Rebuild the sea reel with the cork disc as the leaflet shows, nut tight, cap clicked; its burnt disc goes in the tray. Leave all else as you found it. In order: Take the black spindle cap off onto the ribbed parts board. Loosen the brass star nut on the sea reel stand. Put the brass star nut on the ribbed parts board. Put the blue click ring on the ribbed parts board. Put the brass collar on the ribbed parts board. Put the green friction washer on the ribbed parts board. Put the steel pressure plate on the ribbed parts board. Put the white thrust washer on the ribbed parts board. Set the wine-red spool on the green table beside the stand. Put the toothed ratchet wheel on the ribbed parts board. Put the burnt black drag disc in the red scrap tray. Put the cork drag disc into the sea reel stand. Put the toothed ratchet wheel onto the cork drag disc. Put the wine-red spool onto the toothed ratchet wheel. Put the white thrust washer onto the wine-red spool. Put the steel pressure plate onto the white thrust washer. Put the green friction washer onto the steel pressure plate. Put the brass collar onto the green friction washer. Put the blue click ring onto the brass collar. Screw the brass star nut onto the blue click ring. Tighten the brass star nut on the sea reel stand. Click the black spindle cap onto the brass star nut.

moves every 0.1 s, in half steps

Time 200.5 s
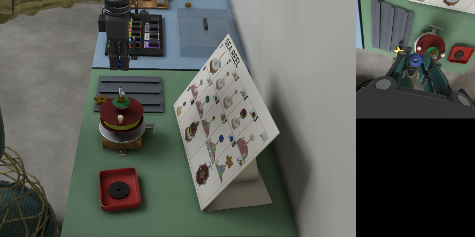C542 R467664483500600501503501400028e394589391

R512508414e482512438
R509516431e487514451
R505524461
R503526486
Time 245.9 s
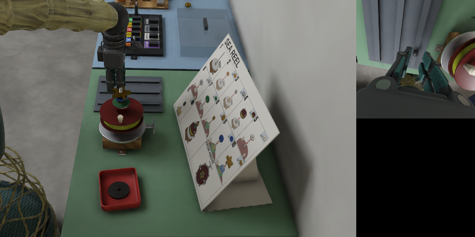C542 R460702505500600500501500400029e407594410

R497528499500488500500
hold
R500500500
hold
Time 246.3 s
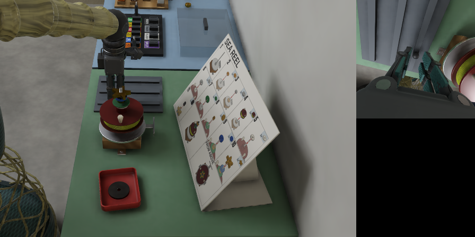C542 R460706505500600500506500400029e409596410

hold
hold
R500506500
R500516500
R500526500
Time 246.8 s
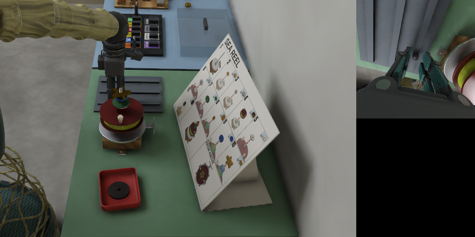C542 R460708505500600500506500400029e409596411

R500530500
R500524500
R499516498
hold
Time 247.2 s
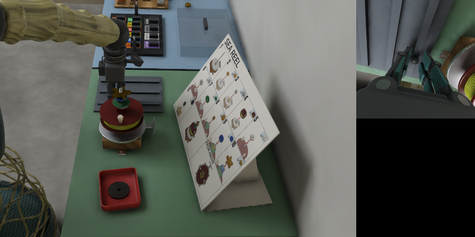C542 R460713504500600500506500400029e411597412

R498502501
R499500503500500500479
hold
hold
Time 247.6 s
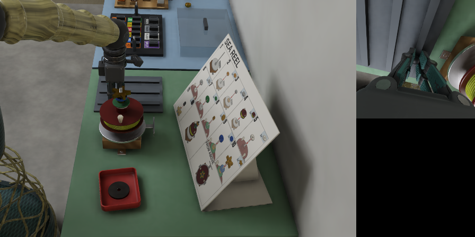C542 R460713505500600500506500400014e411597412

hold
R500498500
R500490500e500500491
R500476500e494496487
R499454498e484488488
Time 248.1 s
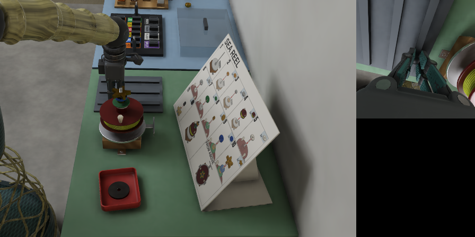C542 R460711504500600500506500400014e411597411

R500432500e476482484
R502414499e470478482
R504404494e467476480
R503402488500502500500e465478476
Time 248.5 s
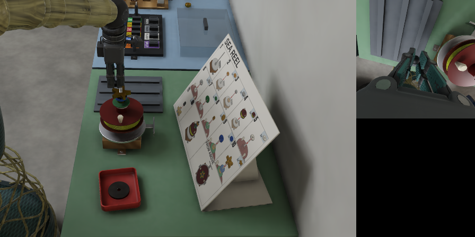C542 R461693504500600500506500400014e404592407

R504404479e466480471
R509408466e467484464
R512416453e469486459
R516430436e472492451
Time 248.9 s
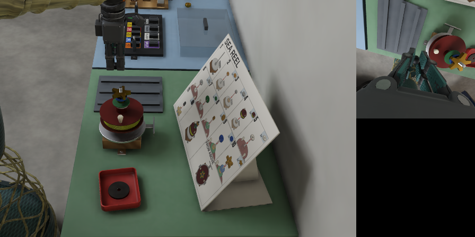C542 R462673496500600500505500400014e397589399

R519446424e474498446
R521464414498502501500e476506441
R522478412e481510441
R519498424
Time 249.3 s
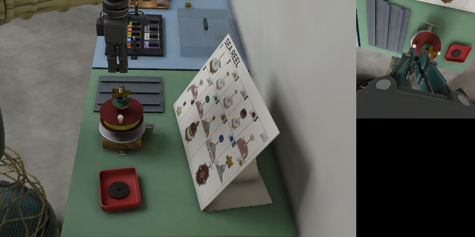C542 R467664478500600500504500400014e391590386

R514516443
R509526470
R502524490500500500500
R499514498
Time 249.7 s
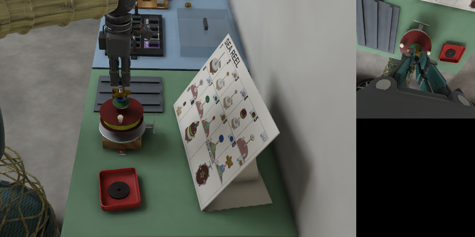C542 R468668470500600500504500400014e391591381

R500504500
hold
hold
R499506503
R499510503
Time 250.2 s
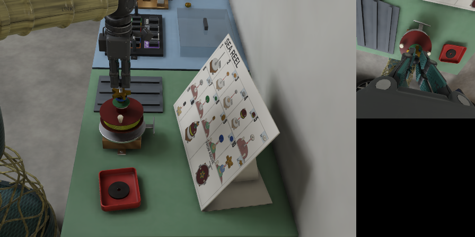C542 R468669470500600500504500400014e391592381

R500514500
R500514500e507506497
R498514501e507508497
R500514500
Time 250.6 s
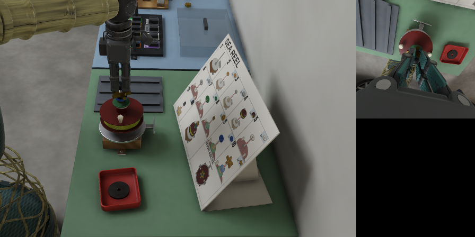C542 R468672470500600500504500400014e392593380

R500514500
R501512502
R501518502
R501522502
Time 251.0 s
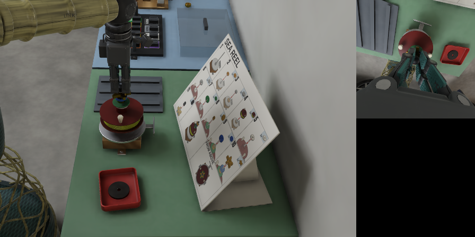C542 R468673470500600500504500400014e392593380

R500522500
hold
hold
R501516502
R501510502
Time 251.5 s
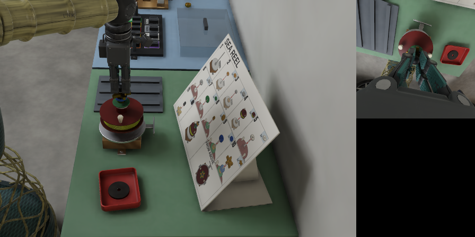C542 R468673470500600500504500400014e392593380

R501502502
R501496502
hold
hold
hold
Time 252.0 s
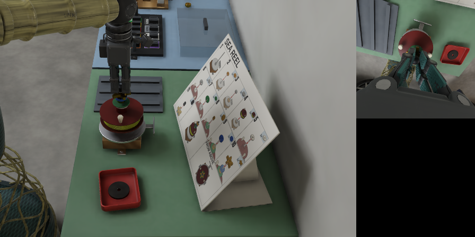C542 R468673470500600500504500400014e392593381

R501498502500500500515
hold
hold
hold
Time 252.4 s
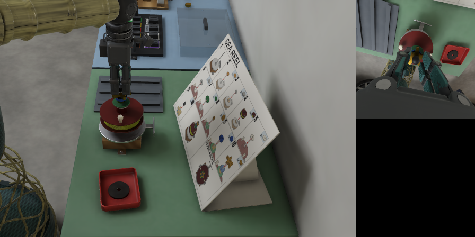C542 R469673470499600500504500400029e392592381

R498498501500500500504
R498490501
R500476500500500500511e496498495
R500452500e490494498
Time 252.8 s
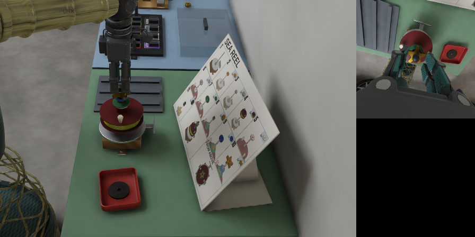C542 R468669470500600500504500400044e392592381

R500434500500500500513e484488503
R500424500e481484506
R498428501500500500506e484486507
R500446500e488490507
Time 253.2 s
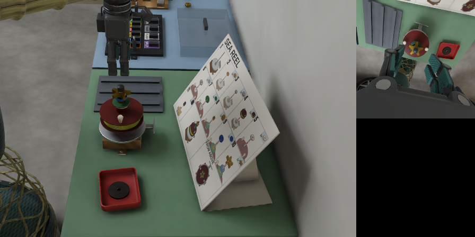C542 R468654470500600501504501400061e388589381

R500468500e494494507
R501486502e499498503
hold
hold
hold
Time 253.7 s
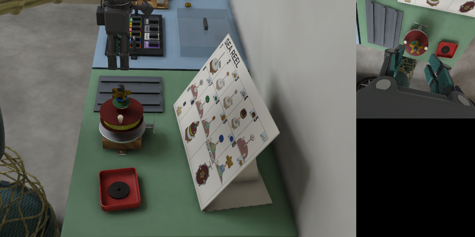C542 R468651470500600500504500400060e387588382

hold
R500502500
hold
hold
hold
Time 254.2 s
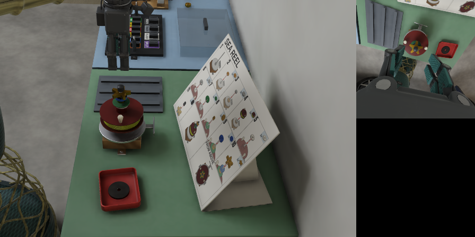C542 R468651470500600500504500400061e387589382

hold
hold
hold
hold
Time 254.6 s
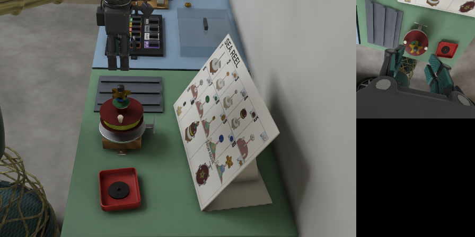C542 R468651470500600500504500400061e387589382

hold
hold
hold
hold
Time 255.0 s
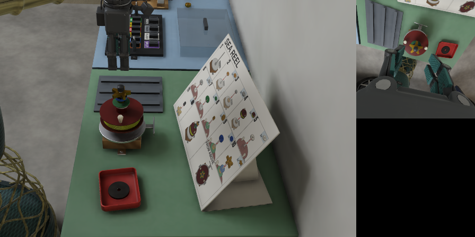C542 R468651470500600500504500400061e387589382

done
